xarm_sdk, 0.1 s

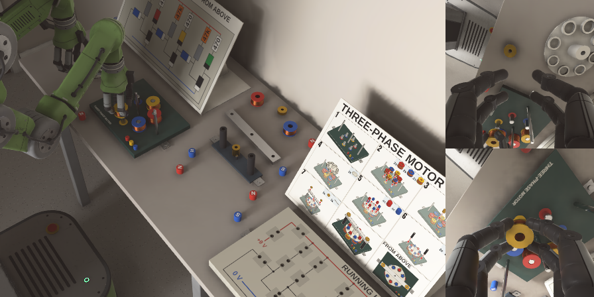R 403 -60 856, 0 0 -100, 70 71 0, 15, tips 19 -15 146, 18 16 146, -18 17 145, -18 -17 146. L 374 135 890, 0 0 -100, 89 46 0, 32, tips 19 24 146, 18 -24 146, -18 -25 146, -18 25 147. Base. Camera -66 -1147 2005, 40 52 -75, 80 -60 0
right.set_servo_cartesian([403.1, -60.0, 856.2, -179.9, -0.1, 135.5])
right.set_gripper_position(104)
right.move_thumb(19.4, -15.0, 145.6)
right.move_index(18.4, 16.5, 145.7)
right.move_middle(-18.4, 16.7, 145.2)
right.move_ring(-18.4, -16.6, 145.6)
left.set_servo_cartesian([374.2, 135.0, 889.7, 180.0, 0.2, 117.1])
left.set_gripper_position(219)
left.move_thumb(18.7, 24.4, 146.4)
left.move_index(18.4, -24.1, 146.1)
left.move_middle(-18.4, -24.6, 146.2)
left.move_ring(-18.4, 24.5, 146.7)
base.move(0.0, 0.0, 0.0)

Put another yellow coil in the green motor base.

right.set_servo_cartesian([402.7, -60.0, 849.7, -179.9, -0.1, 135.5])
right.set_gripper_position(6)
right.move_thumb(18.0, -2.9, 140.4)
right.move_index(18.4, -2.2, 137.9)
right.move_middle(-18.4, 0.6, 139.1)
right.move_ring(-18.4, 2.1, 137.3)
left.set_servo_cartesian([374.3, 135.1, 889.7, 180.0, 0.2, 117.1])
left.set_gripper_position(220)
left.move_thumb(18.6, 23.8, 146.4)
left.move_index(18.4, -24.4, 146.2)
left.move_middle(-18.4, -24.7, 146.2)
left.move_ring(-18.4, 24.8, 146.7)
